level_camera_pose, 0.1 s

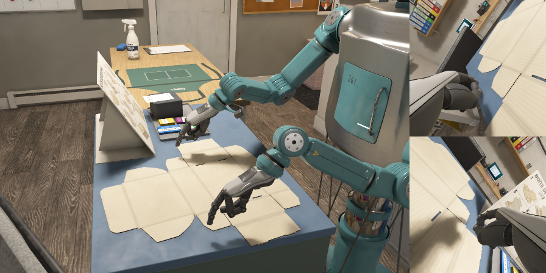R -33 537 1036, -13 98 14, -96 -9 -26, 0, tips 33 78 94, 29 109 122, 5 40 64. L 75 538 630, -4 98 -19, 97 8 24, 0, tips 33 -78 94, 29 -110 121, 5 -41 64. Base. Camera 1430, 0 45 89, 100 0 0
R492634509487598514404491474000t500500500i500500500m500500500 L519634408496598481597508524000t500500500i500500500m500500500 B500500500

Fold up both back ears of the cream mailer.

Rt500500501 L520634408i500501500
